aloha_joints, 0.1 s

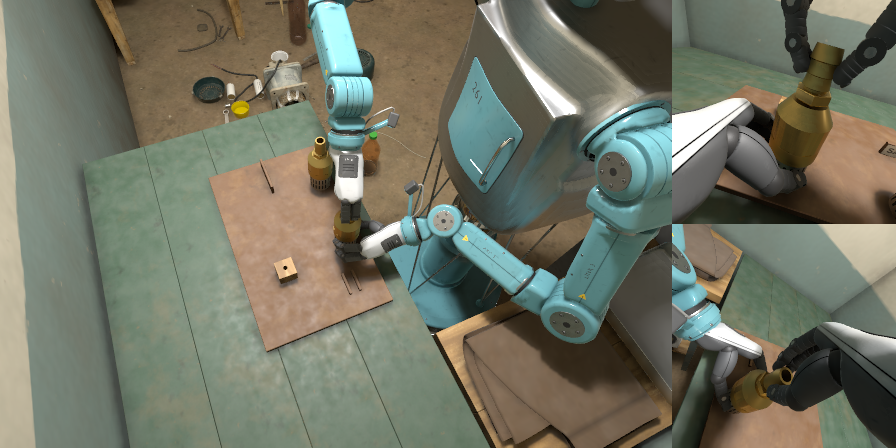R joints 89 21 -97 107 69 -48 20, 409 54 944, 0 -1 -100, 30 95 -1, 17, tips 15 32 124, 24 63 125, 7 64 125. L joints 5 27 -54 117 -39 -57 132, 409 57 827, 50 -64 -58, -79 -62 0, 42, tips 14 -17 124, 21 -74 125, 4 -75 125. Torso joints 321. Base. Camera 569 457 1664, -15 -45 -88, -96 26 3
[0.091, 0.476, -0.945, 2.038, -0.678, -0.988, 2.297, 0.44, 0.014, -0.017, 0.124, 0.021, -0.074, 0.125, 0.004, -0.075, 0.125, 1.558, 0.369, -1.696, 1.871, 1.201, -0.831, 0.347, 0.18, 0.015, 0.032, 0.124, 0.024, 0.063, 0.125, 0.007, 0.064, 0.125, 0.321, 0.000, 0.000, 0.000]

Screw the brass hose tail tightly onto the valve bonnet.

[0.040, 0.321, -0.940, 1.993, -0.851, -1.174, 2.365, 0.29, 0.020, -0.056, 0.111, 0.021, -0.050, 0.119, 0.004, -0.061, 0.121, 1.508, 0.334, -1.665, 1.977, 0.849, -1.082, 0.953, 0.02, 0.017, 0.045, 0.120, 0.022, 0.056, 0.123, 0.006, 0.057, 0.123, 0.321, 0.000, 0.000, 0.000]
